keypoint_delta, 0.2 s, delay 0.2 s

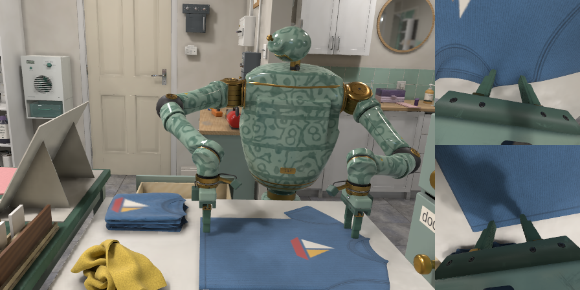R -15 519 1010, 0 100 -1, 6 -1 -100, 52. L 422 531 1025, 0 100 1, -4 -1 100, 49. Base. Camera 1346, 1 26 96, 100 -3 0

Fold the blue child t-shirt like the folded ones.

R500507501 L501504501500500495499500504 B500500500
